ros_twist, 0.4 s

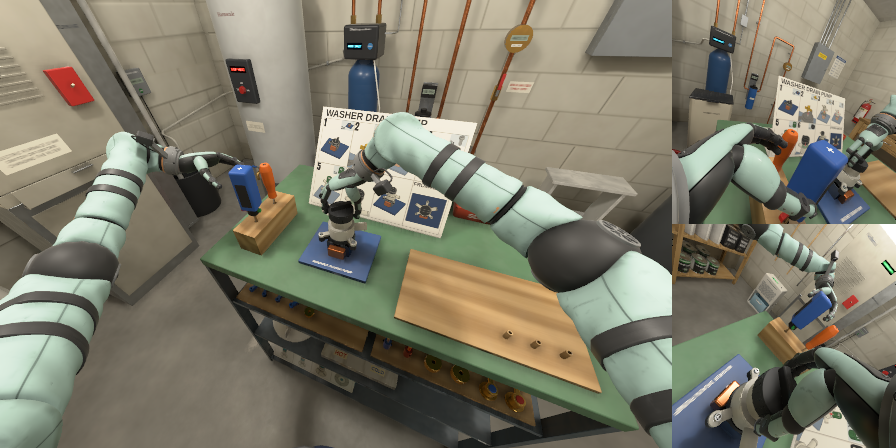R 586 82 138, -1 0 -100, 20 98 0, 60, tips 13 3 105, 20 75 106, 5 75 105. L 614 354 192, -30 -85 -43, -95 30 6, 70, tips 13 2 105, 20 -80 105, 5 -81 105. Base. Head 10 32. Camera 182 17 478, 72 14 -68, 17 -99 -3

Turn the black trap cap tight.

right_twist: {linear: {x: -0.002, y: 0.002, z: -0.001}, angular: {x: 0.02, y: -0.01, z: 0.70}}
right_gripper: {position: 0.057}
right_thumb: {thumb_x: 0.000, thumb_y: -0.001, thumb_z: 0.000}
right_index: {index_x: 0.000, index_y: -0.003, index_z: -0.001}
right_middle: {middle_x: 0.001, middle_y: -0.002, middle_z: 0.000}
left_twist: {linear: {x: 0.000, y: 0.000, z: 0.000}, angular: {x: 0.00, y: 0.00, z: 0.00}}
left_gripper: {position: 0.070}
left_thumb: {thumb_x: 0.000, thumb_y: 0.000, thumb_z: 0.000}
left_index: {index_x: 0.000, index_y: 0.000, index_z: 0.000}
left_middle: {middle_x: 0.000, middle_y: 0.000, middle_z: 0.000}
cmd_vel: {linear: {x: 0.000, y: 0.000}, angular: {z: 0.000}}
head: {pan: 0.00, tilt: 0.00}
